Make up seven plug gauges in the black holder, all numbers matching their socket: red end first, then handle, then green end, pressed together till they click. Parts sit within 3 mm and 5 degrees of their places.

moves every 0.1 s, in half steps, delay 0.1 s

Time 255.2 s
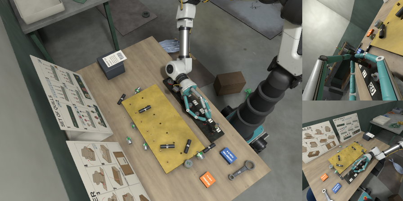C561 R559717348544507411497600507013t500488698i512507699m489507700e547656481

R503518500499500499500t500507498i482494493m519493492
R501520501
R501522501500500500500
R501524501500500500500
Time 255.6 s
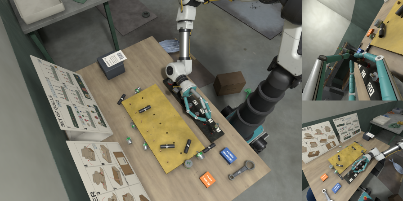C561 R560718348545505411498600505014t500484699i512503699m489503699e548658480

R501526501500500500500i483499494m518498494
R500528503
R500498500501500501500t500516495i485497495m515497495
R500494503503500500500
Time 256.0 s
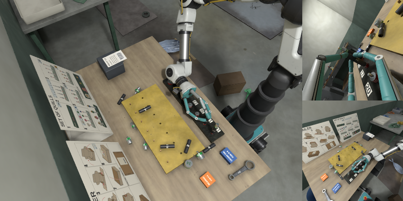C561 R560719348545503411499600503017t500479700i512500698m489500698e548659479

hold
Rt500514496i484496494m517496494
hold
R503502500
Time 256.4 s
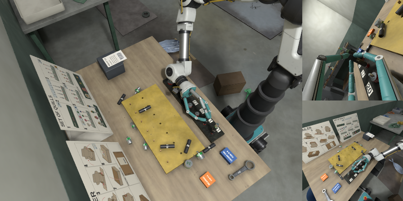C561 R559718348545504411499600504014t500483699i512502698m489502699e548658480

Rt500509498i488496496m512496496
R501500501t500502499i497499499m503499499
R501498501t500499500i501500500m499500500
Rt500499500i501501500m499501500
Rt500499500i501501500m499501500
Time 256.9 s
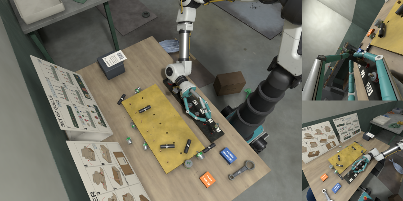C561 R559718348545504411499600504017t500481699i514503699m487502699e548658480

R503498500500502500500t500498500i502502500m498502500
Rt500494500i505505500m494505500
Rt500494500i505506500m494506500
Rt500497500i504505500m496506500
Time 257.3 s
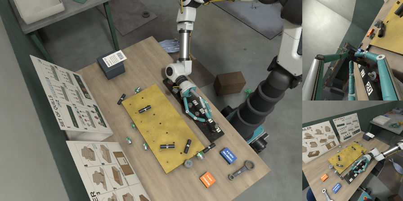C561 R559718348545504411499600504029t500476699i518507699m482507699e548658480

Rt500501500i501503500
R503490500t500503500m500502500
R503478503t500502500m500501500
R500462506i500501500
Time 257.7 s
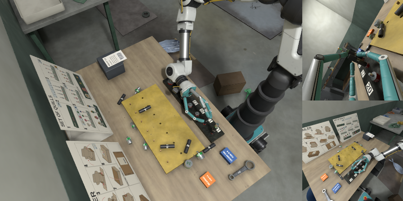C561 R559717348544504411499600504031t500478699i519510699m481511699e548657481

R498450507t500499500i501501500m499501500
R490438509500498503500t500495500i504503500m496503500
R475432509500498506500
R443430505509496508500t500497500
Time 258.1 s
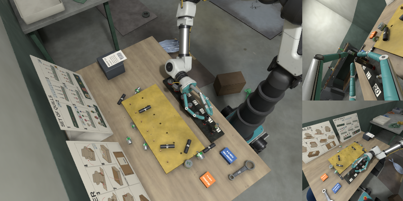C561 R557709350545505411498600504039t500473699i522513699m478513699e547652484

R405434499524496508500
R374444494542498505500
R357456491559502500500
R353468489571512493500e448432469
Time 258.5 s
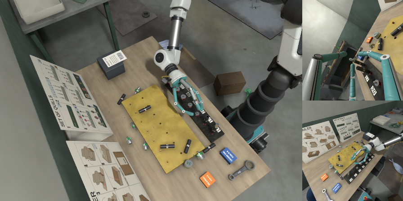C561 R541701350546522414495597522041t500473699i523513699m477514699e542642484

R352476490576522489500
R353486489580532485500
R355492488580540482500
R356498486580552482500
